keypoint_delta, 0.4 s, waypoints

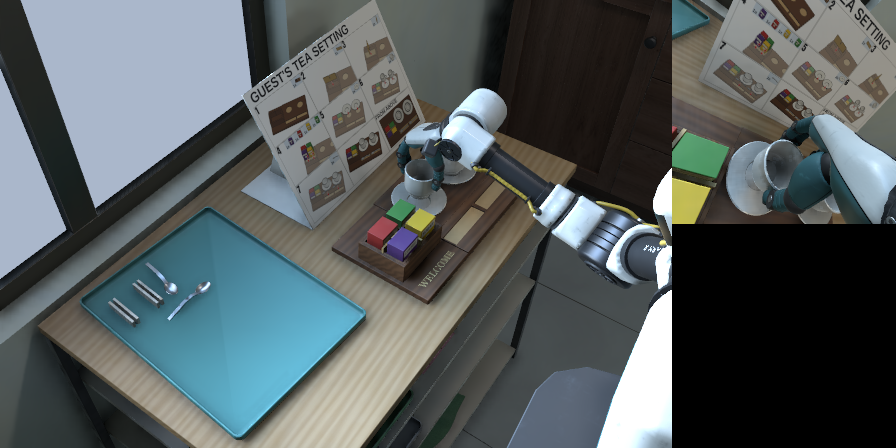R 151 968 1051, 0 100 0, -68 0 74, 58, tips 15 8 125, 24 81 125, 6 81 125, -11 42 56, -22 41 51. Base. Camera 1061, -1 72 69, 100 1 0

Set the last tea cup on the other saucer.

R498525501494500509514502487t501509500i500496500m500496499r500500500l500500500 B500500500
